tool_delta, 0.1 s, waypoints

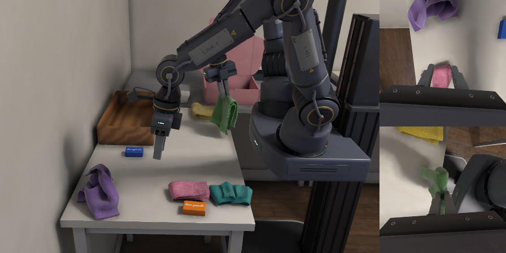R 148 446 1238, 27 96 0, 93 -26 26, 8. L -68 459 826, -14 99 0, 9 1 100, 40. Base. Camera 1371, 1 42 91, 100 -3 0

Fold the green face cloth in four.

R508545516491499519498 L500499500500500500500 B500500500
